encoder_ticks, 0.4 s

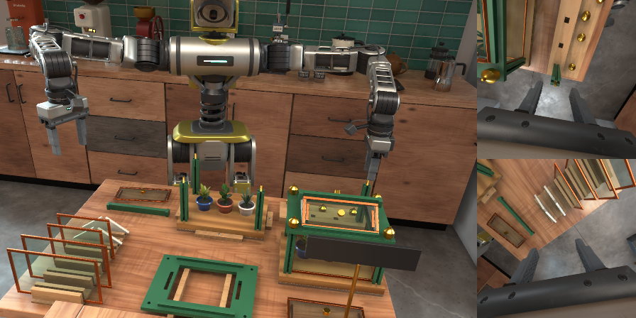R joints 124 71 -121 99 -79 90 -26, 420 -390 282, 0 0 -100, 78 -62 0, 66. L joints 107 73 -116 92 -85 80 -86, 431 434 199, 0 0 -100, -97 24 0, 48. Torso joints 480. Base. Camera 1379 -76 735, -88 12 -46, 11 99 5
3454,2851,676,3178,1144,3069,1753,66,3262,2875,731,3092,1078,2957,1065,48,480,0,0,2048

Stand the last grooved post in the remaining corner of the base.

3454,2851,676,3178,1144,3069,1753,66,3201,2856,718,3074,1063,2891,1068,48,480,0,0,2048
